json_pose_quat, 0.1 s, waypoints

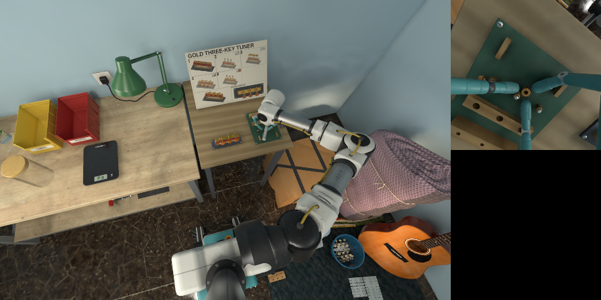R 551 -364 -12, 0 -1 -100, -8 100 -1, 23, tips 0 -18 167, 15 9 167, -16 9 167. Base. Camera 41 -25 1051, 40 -10 -91, -24 -97 0
{"arm": {"position": [0.551, -0.364, -0.012], "rotation": [0.002, 0.042, -0.999, 0.003], "gripper": 0.023, "thumb": [0.000, -0.018, 0.167], "index": [0.015, 0.009, 0.167], "middle": [-0.016, 0.009, 0.167]}, "base": [0.000, 0.000, 0.000]}

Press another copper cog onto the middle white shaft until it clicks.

{"arm": {"rotation": [0.002, 0.040, -0.999, 0.000], "gripper": 0.014, "thumb": [0.000, -0.012, 0.167], "index": [0.011, 0.007, 0.167], "middle": [-0.012, 0.006, 0.167]}}
